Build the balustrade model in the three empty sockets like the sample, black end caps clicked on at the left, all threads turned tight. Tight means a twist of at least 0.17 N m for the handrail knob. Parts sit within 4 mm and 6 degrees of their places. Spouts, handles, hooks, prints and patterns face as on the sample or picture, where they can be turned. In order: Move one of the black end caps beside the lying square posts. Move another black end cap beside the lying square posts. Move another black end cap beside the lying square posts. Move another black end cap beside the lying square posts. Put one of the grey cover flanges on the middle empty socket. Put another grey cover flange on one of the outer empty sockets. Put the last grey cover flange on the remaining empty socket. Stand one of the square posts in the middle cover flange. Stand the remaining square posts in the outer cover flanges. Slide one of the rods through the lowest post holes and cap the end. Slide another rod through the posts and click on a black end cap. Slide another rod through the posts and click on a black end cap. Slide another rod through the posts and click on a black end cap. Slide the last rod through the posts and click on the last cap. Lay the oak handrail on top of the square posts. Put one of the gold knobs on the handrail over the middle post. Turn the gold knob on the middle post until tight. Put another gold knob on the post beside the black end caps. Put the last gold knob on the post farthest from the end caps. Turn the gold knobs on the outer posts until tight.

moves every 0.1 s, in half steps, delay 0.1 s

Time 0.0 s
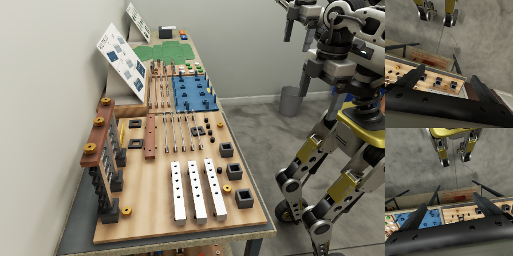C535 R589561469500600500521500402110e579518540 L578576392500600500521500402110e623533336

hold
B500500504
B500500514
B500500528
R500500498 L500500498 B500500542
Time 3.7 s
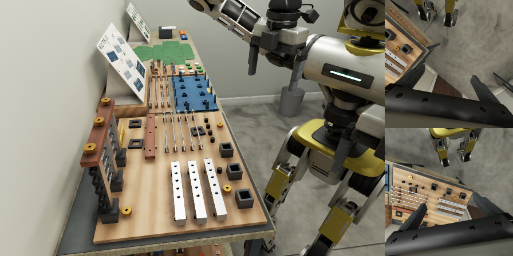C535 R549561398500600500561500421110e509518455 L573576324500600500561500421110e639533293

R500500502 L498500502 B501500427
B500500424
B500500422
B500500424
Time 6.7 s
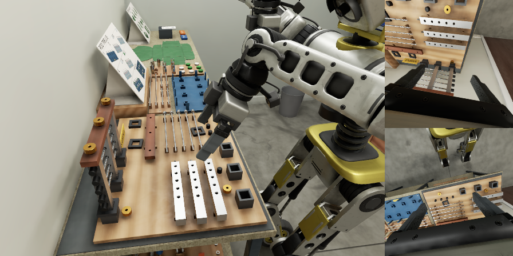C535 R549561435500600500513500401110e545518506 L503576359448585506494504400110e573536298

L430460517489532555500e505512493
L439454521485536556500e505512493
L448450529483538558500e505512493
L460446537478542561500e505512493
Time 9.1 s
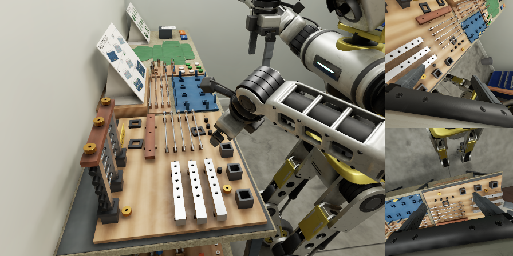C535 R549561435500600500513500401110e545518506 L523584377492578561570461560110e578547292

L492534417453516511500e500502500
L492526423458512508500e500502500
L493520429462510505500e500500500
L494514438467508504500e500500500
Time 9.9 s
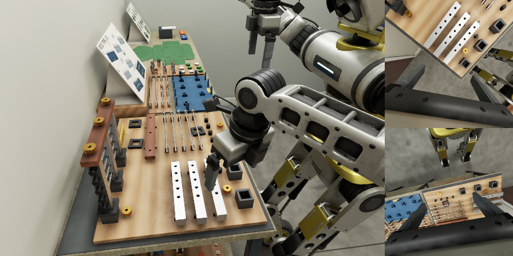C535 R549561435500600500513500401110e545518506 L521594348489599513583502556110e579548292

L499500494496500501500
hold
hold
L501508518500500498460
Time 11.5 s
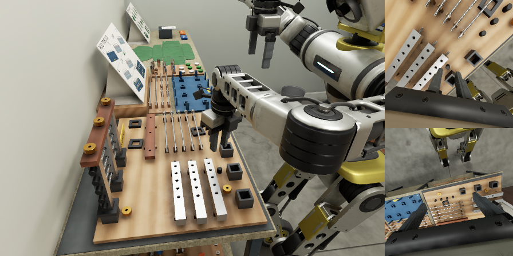C535 R549561435500600500513500401110e545519506 L519613398496600503581501559030e543551328

L496536603499498496500
L497536599499498496500
L499532591498498498500
L499524571498500500500
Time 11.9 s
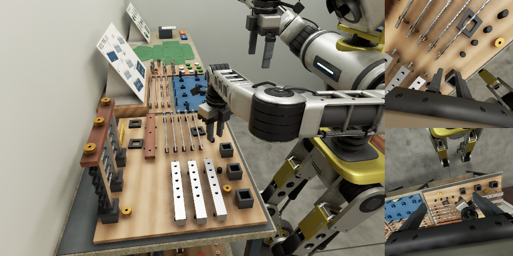C535 R549561435500600500513500401110e545519506 L518621420500600501580500560030e537555350

L499516547498500500500
L498508522
hold
L500500500
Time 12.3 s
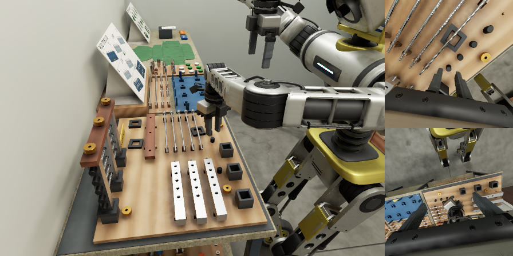C535 R549561435500600500513500401110e545519506 L518625431500600499580500561030e536558362

hold
L500502500
L500518498
L501536496502500500500
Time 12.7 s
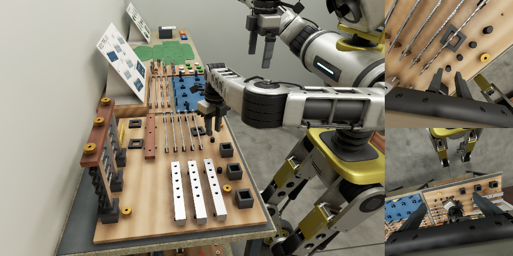C535 R549561435500600500513500401110e545519506 L518625431500600500580500561030e536558362

L500542498
L500538498
L500524500
hold
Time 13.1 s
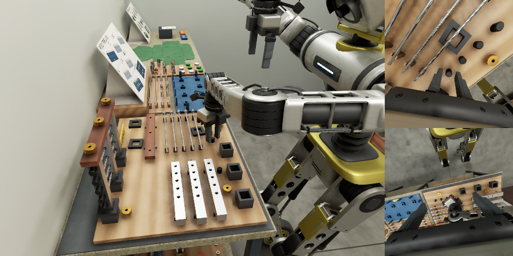C535 R549561435500600500513500401110e545519506 L518633430500600500580500561030e537562362

hold
L500500500500500500470
hold
hold
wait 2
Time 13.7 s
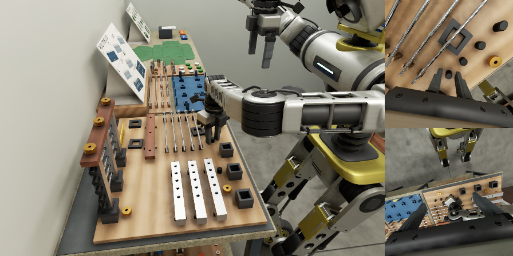C535 R549561435500600500513500401110e545519506 L518634430500600501580500561028e537563362

hold
L500496500
L500480498
L497462495
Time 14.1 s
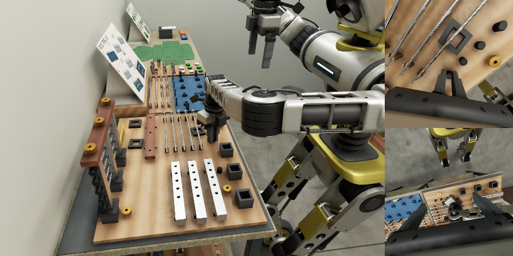C535 R549561435500600500513500401110e545519506 L518633430500600501580500561014e537563362

L487444481
L476436465
L462440442
L451450425
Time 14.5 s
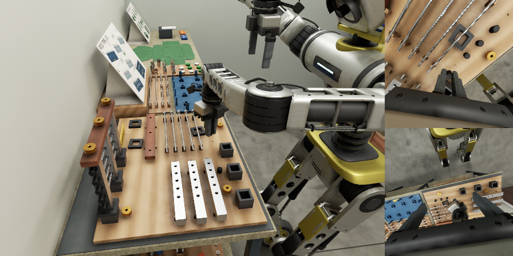C535 R549561435500600500513500401110e545519506 L515621425500600501580500561014e536557358

L445456418
L443460416
L441470413
L440486411
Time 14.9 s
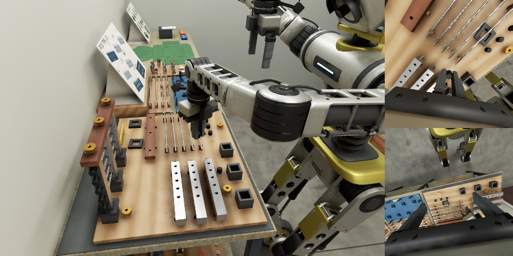C535 R549561435500600500513500401110e545519506 L503612407500600501580499561014e538552345

L440506411
L442526411
L443540414
L446546418
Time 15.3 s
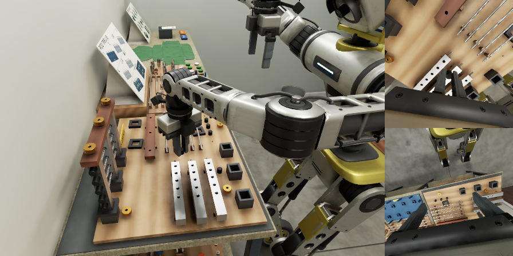C535 R549561435500600500513500401110e545519506 L491614388500600501580499561014e540554336

L450548423
L452544430
L464534446
L476522465
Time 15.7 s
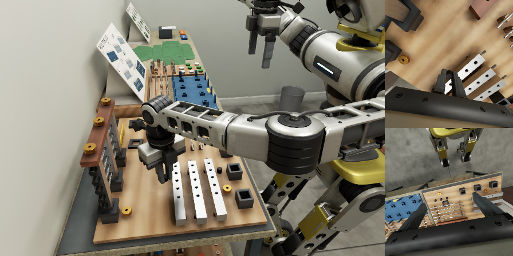C535 R549561435500600500513500401110e545519506 L481624372500600501579499561014e541559333

L487512481
hold
hold
hold
hold
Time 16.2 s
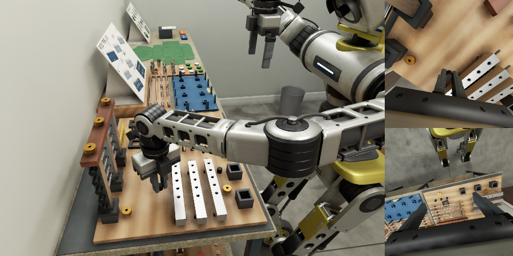C535 R549561435500600500513500401110e545519506 L478626369500600501580500561014e541561333

L500510502
L500520502
L500528502
L500526500
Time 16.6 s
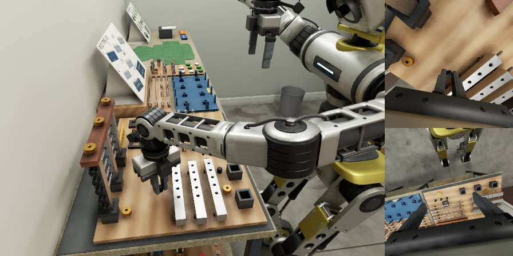C535 R549561435500600500513500401110e545519506 L478629369500600501580500561014e541562334

L500522500
L500516500500500500510
L500510500
hold
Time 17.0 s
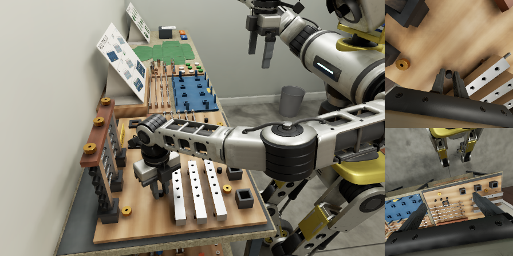C535 R549561435500600500513500401110e545519506 L478633369500600501580500561024e541565335

hold
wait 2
L502482502
L503464505500498500506
L512450521500496500500
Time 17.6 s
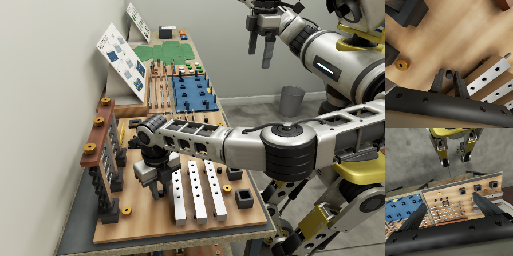C535 R549561435500600500513500401110e545519506 L479632369500600501580499560024e541564335

L523448541500496500500
L535450564500494500500
L542454579500492500500
L545458584500492500500
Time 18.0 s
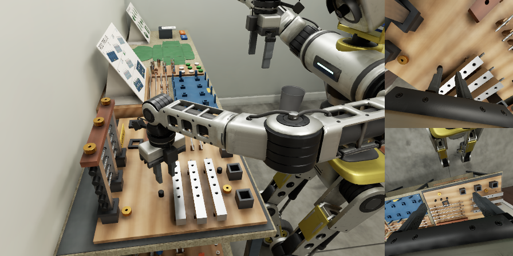C535 R549561435500600500513500401110e545519506 L483622377500600501577500563030e540559334

L545460584500492498500
L546462586500490498500e490474539
L548470589500490500500e492472543
L550486589500490500500e491486549
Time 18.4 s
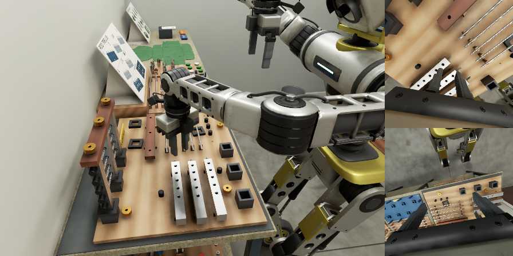C535 R549561435500600500513500401110e545519506 L492613395500600501573499568030e539554340

L550502591500490500500
L548516591500492500500
L546528588500492500500
L546536586500490498500
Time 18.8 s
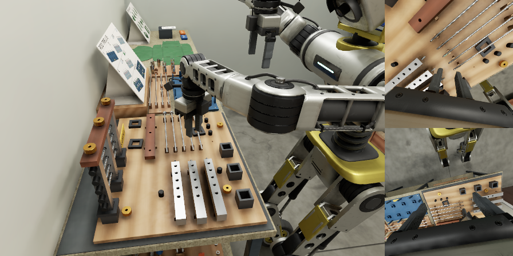C535 R549561435500600500513500401110e545518506 L502612415500600500568500573030e537552352

L545538584500490498500
L544538580500492500500
L539534573500494500500
L530526555502494500500
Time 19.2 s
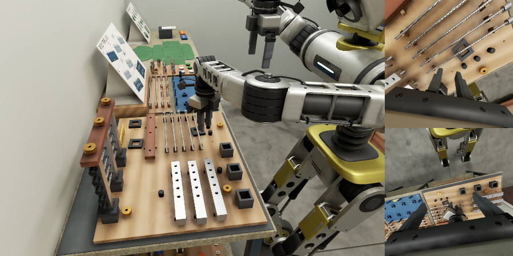C535 R549561435500600500513500401110e545518506 L512620433501600500563500578030e537556366

L519518536
L509510518500498500500
L503502507
hold
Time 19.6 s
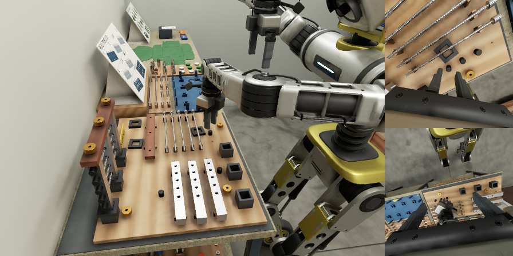C535 R549561435500600500513500401110e545518506 L516624442501600500561500579030e538559374

hold
hold
hold
L500518498
L501538494502500502500
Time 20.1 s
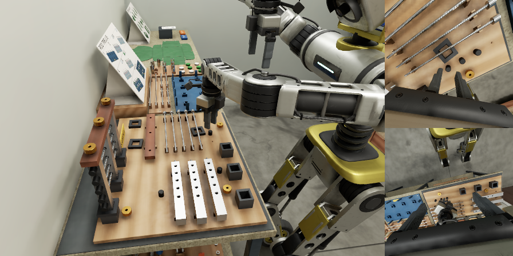C535 R549561435500600500513500401110e545518506 L516624442501600500561500579030e538559374

L501546496
L502540498
L502524500
hold
